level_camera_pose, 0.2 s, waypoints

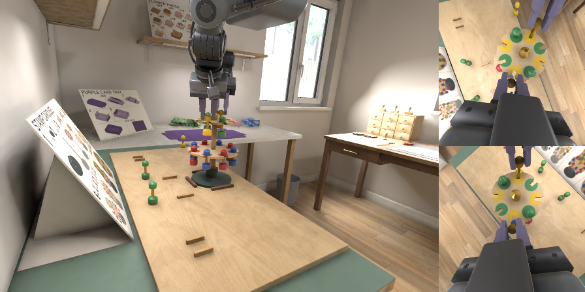R 12 84 825, 0 85 -53, -100 0 1, 20. L -28 85 687, 0 85 53, 100 0 -1, 20. Base. Camera 335, 2 25 97, 100 -6 0
R503521456500585447400500501020 L493521422500585553600500499020 B500500500

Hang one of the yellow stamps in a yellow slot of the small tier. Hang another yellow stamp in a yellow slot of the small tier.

R502522453500585447400500500017 L494522425500585553600500500017
